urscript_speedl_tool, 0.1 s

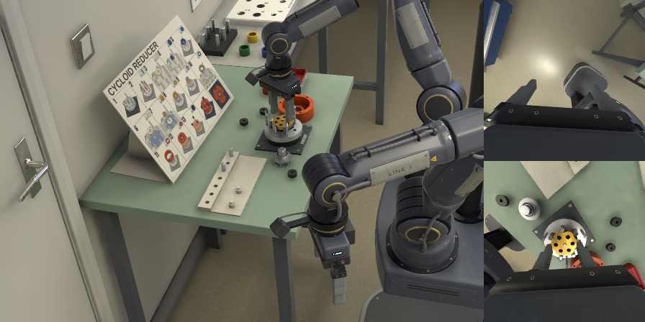R 7 1098 1629, 0 100 0, -66 0 75, 48. L 69 986 928, 0 100 0, -19 0 98, 110. Base. Camera 1186, -6 61 79, 100 9 0

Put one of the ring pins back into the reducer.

speedl(in_tool([0.126, -0.002, -0.105, 0.00, 0.00, 0.00]), a=5) # right
rq_move(211) # right
speedl(in_tool([0.000, 0.000, 0.000, 0.00, 0.00, 0.00]), a=5) # left
rq_move(0) # left
set_base([0.000, 0.000, 0.00])
